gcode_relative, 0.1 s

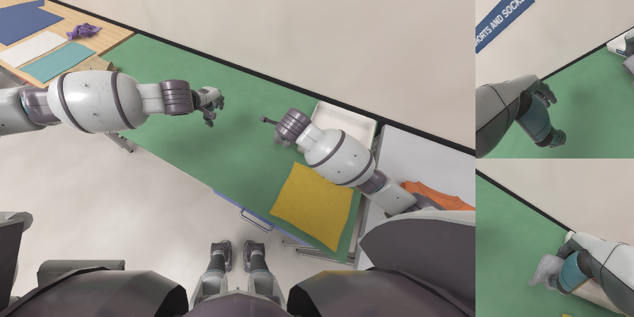R 541 -219 904, 4 -2 -100, 82 -56 4, 13, tips 22 44 152, 30 77 154, 6 79 154. L 585 96 992, 13 -5 -99, -93 34 -14, 70, tips 21 -12 153, 30 -103 154, 6 -103 154. Base. Head 0 63. Camera 111 0 1514, 45 0 -89, 0 -100 0

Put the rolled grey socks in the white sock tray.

T1 G91 G1 X1.3 Y-4.8 Z10.0 A0.7 B1.1 C0.1 S0.1
T1 M100 (thumb) 0.0 -1.0 0.1
T1 M100 (index) -0.7 1.1 0.3
T1 M100 (middle) 0.2 1.0 0.6
T2 G91 G1 X0.0 Y0.0 Z0.0 A0.0 B0.0 C0.0 S70.4
